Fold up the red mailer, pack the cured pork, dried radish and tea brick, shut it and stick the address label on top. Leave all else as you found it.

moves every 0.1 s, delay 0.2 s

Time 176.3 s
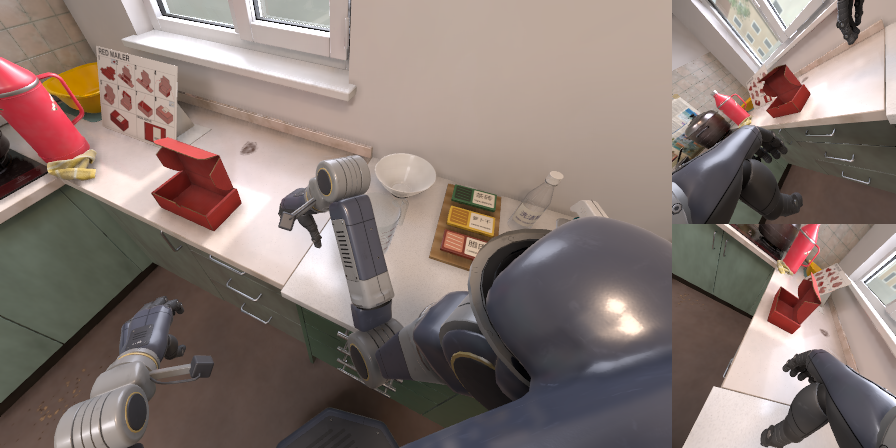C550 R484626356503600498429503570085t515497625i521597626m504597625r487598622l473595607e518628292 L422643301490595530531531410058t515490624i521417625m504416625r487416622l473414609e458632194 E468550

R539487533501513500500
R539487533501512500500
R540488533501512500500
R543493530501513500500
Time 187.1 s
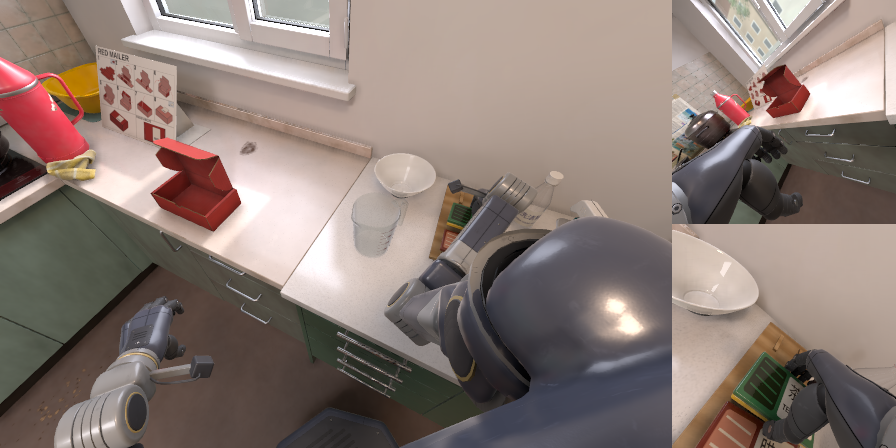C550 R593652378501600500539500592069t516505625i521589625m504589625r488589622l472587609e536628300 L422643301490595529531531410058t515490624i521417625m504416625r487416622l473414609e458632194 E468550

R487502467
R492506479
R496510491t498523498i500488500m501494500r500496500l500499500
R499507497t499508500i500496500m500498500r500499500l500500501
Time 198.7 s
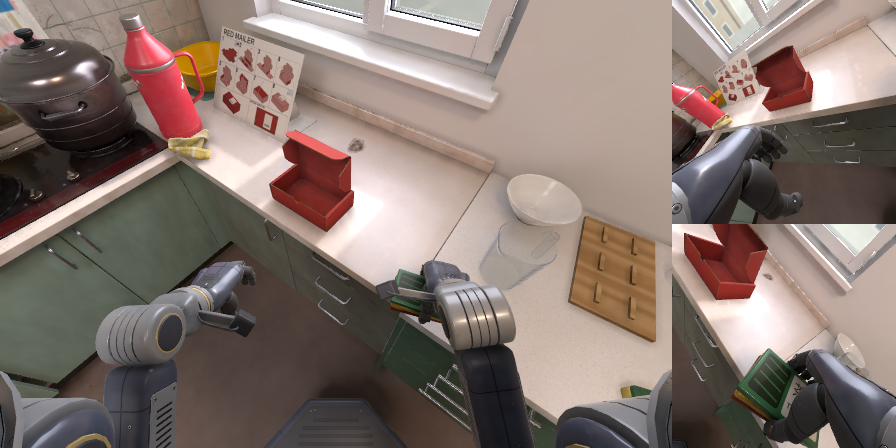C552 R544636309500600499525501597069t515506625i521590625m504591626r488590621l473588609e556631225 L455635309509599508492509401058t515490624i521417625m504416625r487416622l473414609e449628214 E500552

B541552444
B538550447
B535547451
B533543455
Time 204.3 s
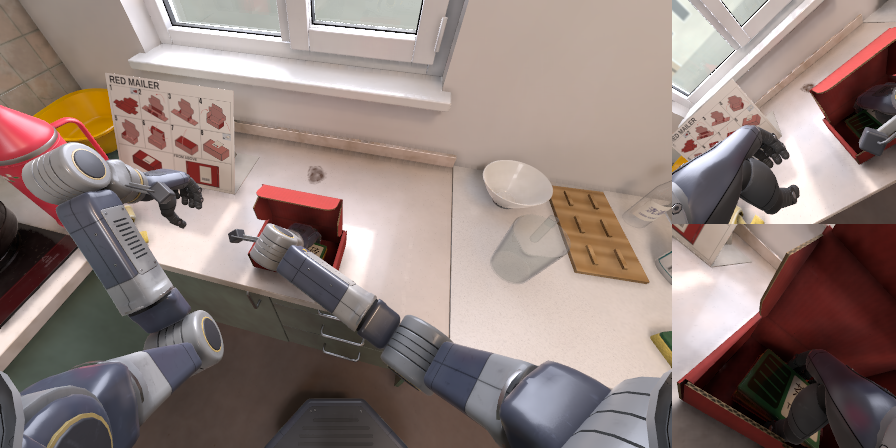C552 R475662351500600500524500597069t515506625i521590625m504590625r488590621l473588609e533622279 L421618349500600500476500403038t514480625i521427625m504426625r487425622l473424609e440623281 E500552

R501499499t500522498i500488500m500494499r500497500
Rt500508500i500496500m500498500r500499500
Rt500499500i500501500m500501500r500501500l500501500
Rt500498500i500502500m500502500r500502500l500502500
Rt500498500i500503500m500503500r500503500l500502500
Rl500502500
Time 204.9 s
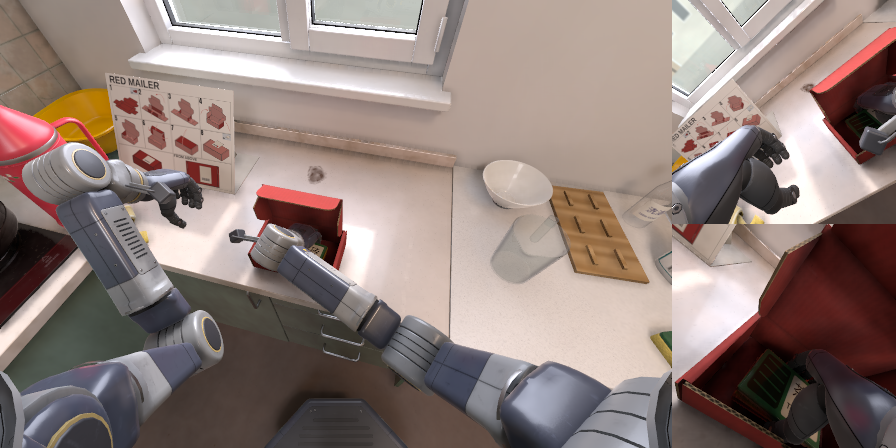C552 R475662351500600500524500597073t515504625i521591625m504591625r488591621l473589609e533622279 L421618349500600500476500403038t514480625i521427625m504426625r487425622l473424609e440623281 E500552

R501498499i500501500
R501491500i500499500
R501483500t500498500
R501480499m500502500
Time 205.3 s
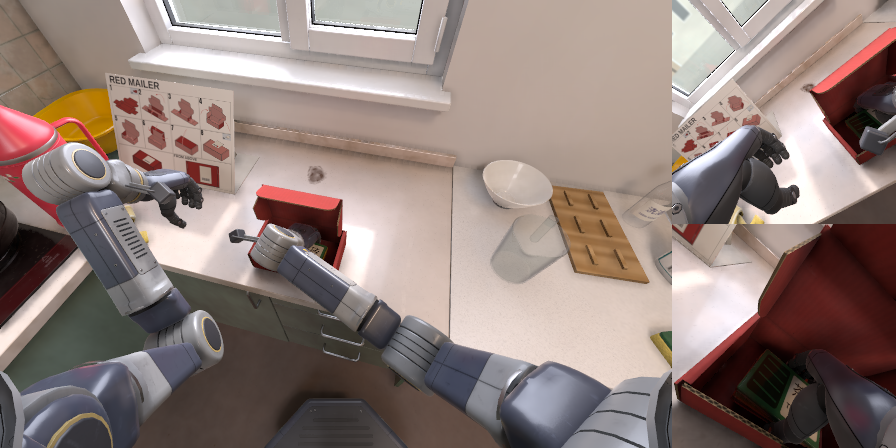C552 R476662351500600500524499597075t515503625i521593625m504593626r488593621l473590609e533622280 L421618349500600500476500403038t514480625i521427625m504426625r487425622l473424609e440623282 E500552

R501478499i500497500m500497500r500497500
R501469498t500510500i500494500r500494500l499500500
R500463494t500518500i500491501m500496500
R496473480t501526497i499488500m500494499
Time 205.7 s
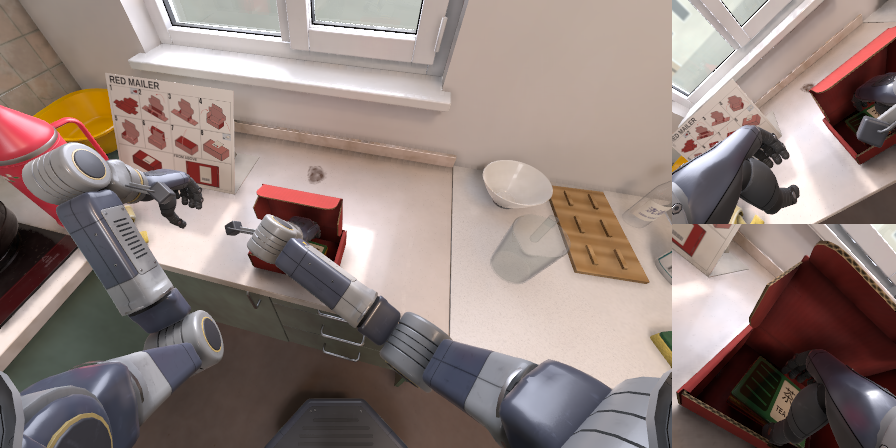C552 R475652351500600501524499597074t515502625i521591625m504591626r488591621l473590609e532620281 L421618349500600500476500403038t514480625i521427625m504426625r487425622l473424609e440623282 E500552

R493487466t501522496i499487499m500491499r500497500l500498500
R497495460t499490500i500502499m500496500l500498500
R502496460t499484502i501504500m500497501r500496500l500494500e507509488
R508498461m500499500l499500499
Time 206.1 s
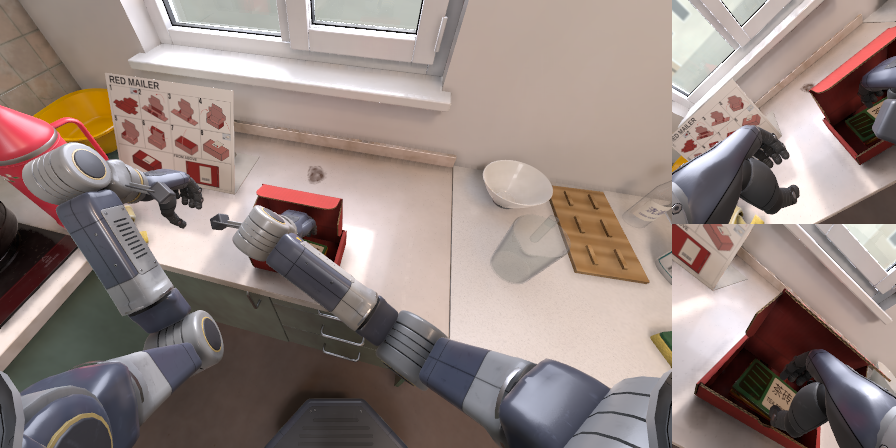C552 R473643341500600501524499597036t516529622i520576625m504583625r488586621l473586610e531622278 L421618349500600500476500403038t514480625i521427625m504426625r487425622l473424609e440623281 E500552

R511500464499500500500m500499500l499503499
R507501477l499505498
R503500492l499504498
Rl499504498
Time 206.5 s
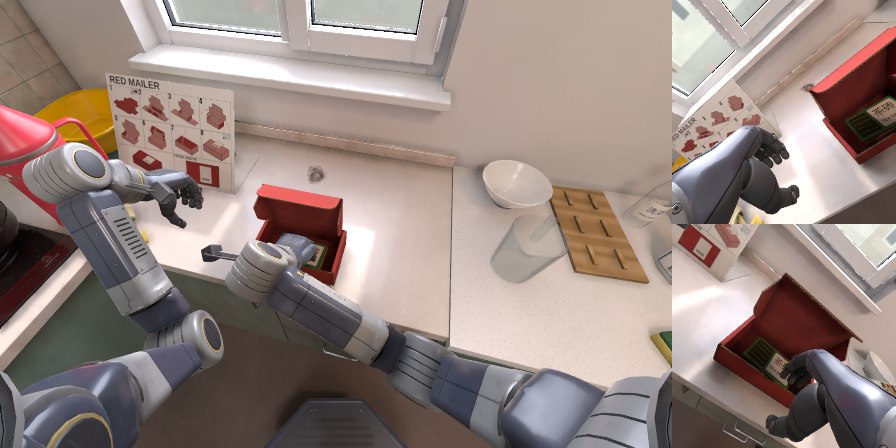C552 R476642325500600500524500597055t515512625i521582625m504582625r488583621l474581611e535626272 L421618349500600500476500403038t514480625i521427625m504426625r487425622l473424609e440623282 E500552

Rl499504498
hold
hold
R515497494502499500500t500504500i500498500m500499500r500497500l499501498 L520489505499500500500
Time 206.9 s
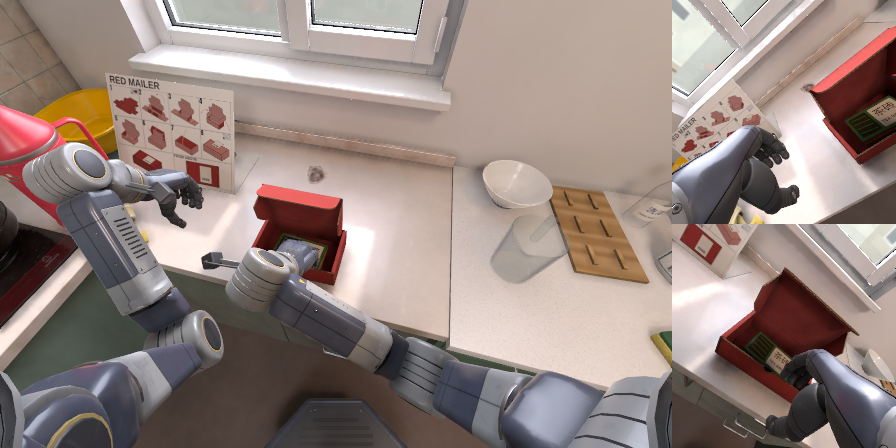C552 R477642325500600500524500597055t515512625i521582625m504582625r488583621l474581611e536626272 L421618349500600500476500403038t514480625i521427625m504426625r487425622l473424609e440623282 E500552

R529495489503498499500t501515498i499493499m500496499r500494500l499498498 L538480511498500501500
R535495488503498499500t500505500i500495500m500495500l499501498 L547478513497500501500
R534495488504499500500t500507499i500495500m500496500r500494500l499496499 L547480513497500501500
R533495488504499499500t501518496i500489499m500493499 L546484514497500501500
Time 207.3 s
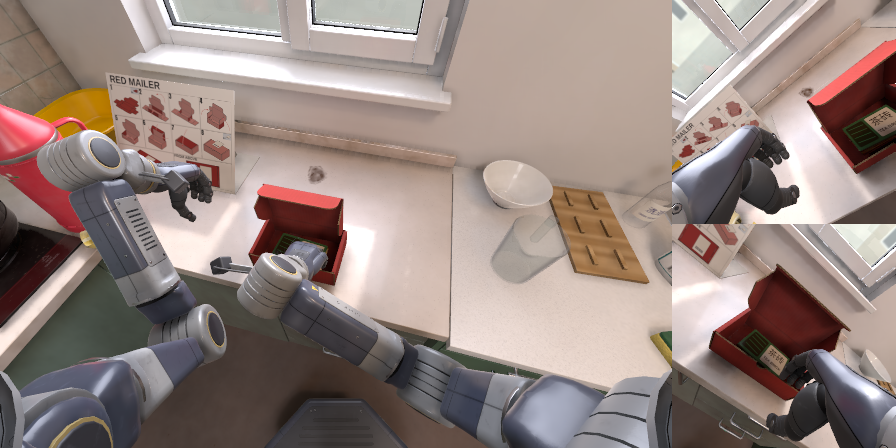C552 R485641322501600503522497597043t516521624i521577625m504579625r488579621l473580610e543630266 L432613352499600498476498403038t514480625i521427625m504426625r487425622l473424609e443620287 E500552

R532494488504498499500t500502500i500496500m500495500r500495500l500495500 L546487514497500501500
R532494488504498499500i500499500m500496500l500496500 L547491514497500501500
R533495488503498499500t500502500i500497500r500495500l500495500 L549494514498500500500
R533495488503498499500t501520495i500489498m500496499 L549498514498501500500
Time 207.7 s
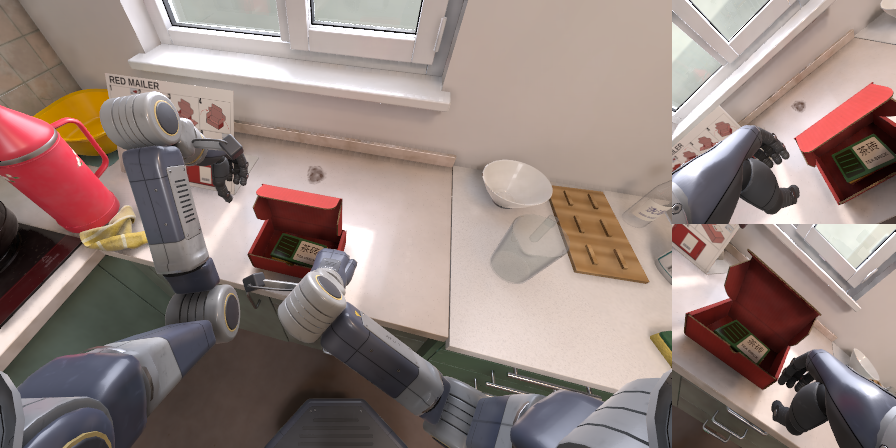C552 R499638317501600509520491598028t516528623i521570625m504573625r488573621l472576609e552634253 L452606359498600492476492403038t514480625i521427625m504426625r487425622l473424609e450614294 E500552

R533495488504499499500t500501500i500499500m500499500 L548502514498501501500
R533495488504499499500t501511497i500494499m500494499 L548507514498500501500
R530495489504498499500t499487503i500505501m500499501 L544510512498500500500
R518497493i500504501 L525515503499500500500
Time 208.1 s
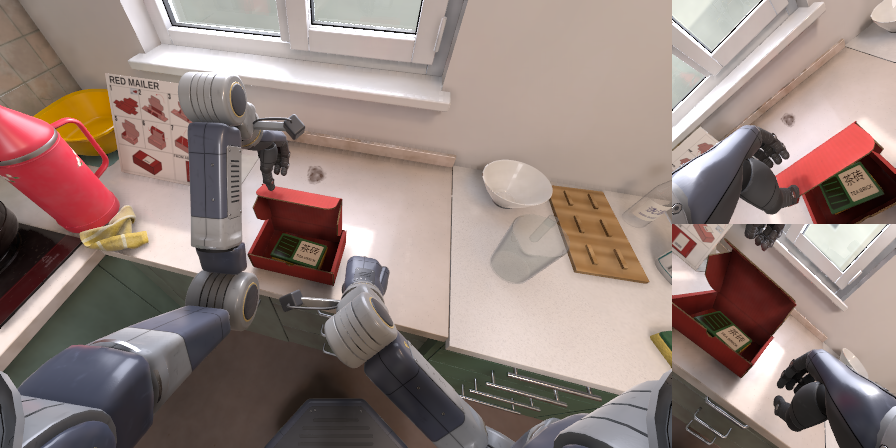C552 R513636313502599515517485597017t516535622i521565624m504570624r488569621l472572609e559633235 L473606366496599488476488404038t514480625i521427625m504426625r487425622l473424609e458609298 E500552

R506499497501500499500 L505521493
Rt500496501 L495521486
L493517482t501499500i500499500r500502500l499502500
L493515482499500500500t501493499i500502500m500501500
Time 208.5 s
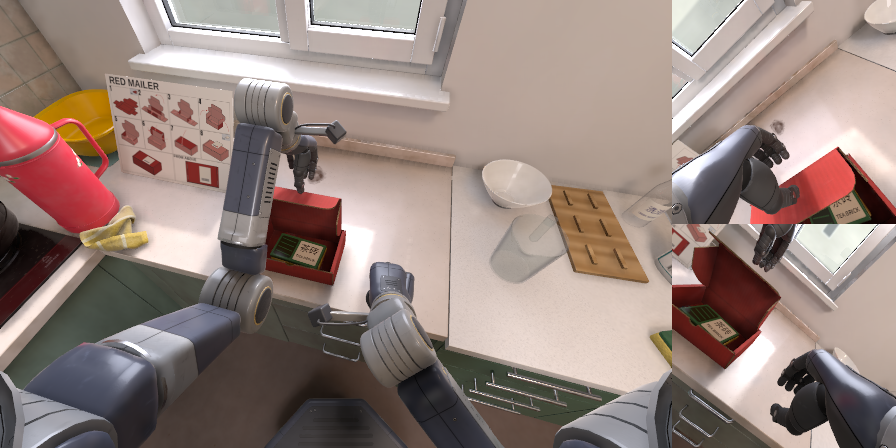C552 R520635311503598517515482597028t515525624i521568625m504569625r488569621l472572609e561632229 L482614366496599486476486404038t514480625i521427625m504426625r487425622l473424609e460613294 E500552

L493514484498500500500t501486497i500506499m500503499r500503500l500503500
L493512487501500500500t501476493i500512497m500507498
L493511487505500499500t502471489i500516496m500509497
L494510486511500497500t498510502i500497501m500499501
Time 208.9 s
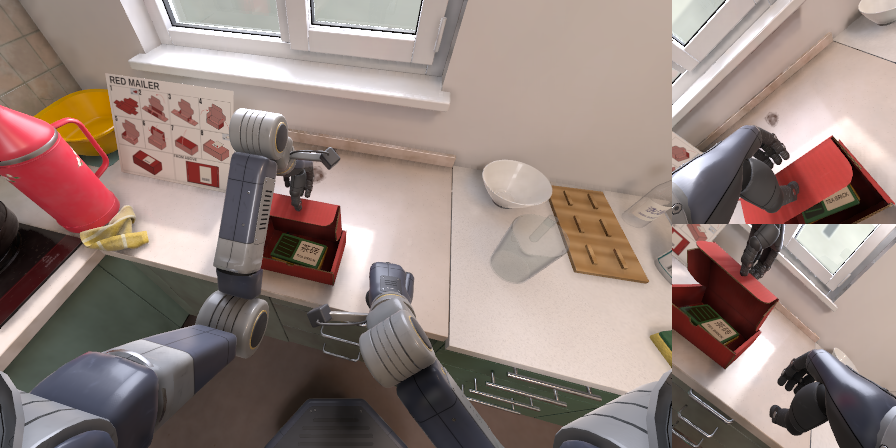C552 R520635311503598517515482597028t515525625i521569625m504569625r488569621l472572609e561632229 L480620359496599486476485404026t517470623i521431624m504428625r488428622l472426609e458619287 E500552

L494510485515500496500t498518504i500495502m500497502
L494511485517500496500t498522505i500493502
L495511485518500495500t499514503
L496512485518500495500i500499501
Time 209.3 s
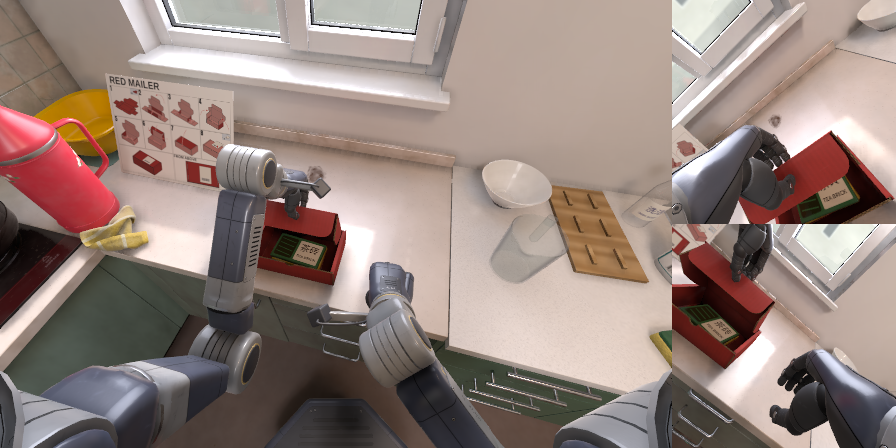C552 R520635311503598517515482597028t515525625i521569625m504569625r488569621l472572609e561632229 L478624354501600504476504403030t515475624i521430625m504430625r488429622l473427609e454629271 E500552

L496512485517500496500t500498500i500501500r500503500l500503500
L496513486518500496500t501494499i500502500m500501500r500501500l500501500
L496514486518500495500t501493499i500503499m500502500
L496515487518500495500t501493499
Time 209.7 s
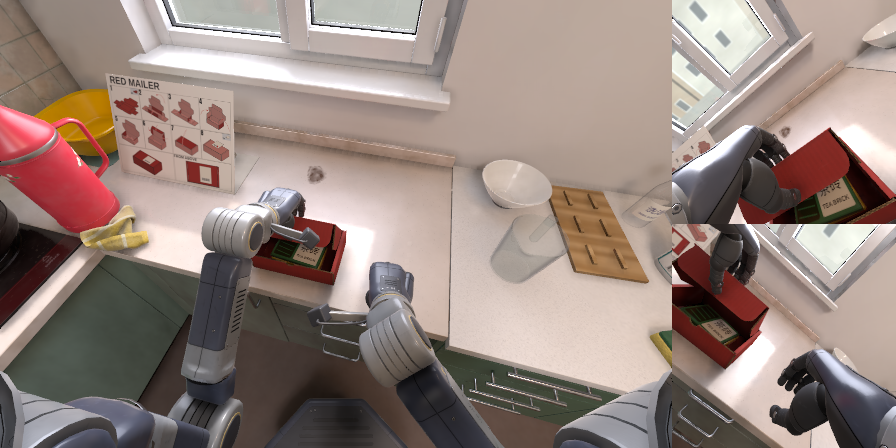C552 R520635311503598517515482597028t515525625i521569625m504569625r488569621l472572609e561632229 L476629349507595530477531408040t514483626i521428626m504429625r487430622l473428609e448634246 E500552

L497516488518500495500t501489498i500506499r500501500l500505500
L497517489518500495500t501489498m500503499r500502500
L497519490517500496500
L497519490512499497500r500502499
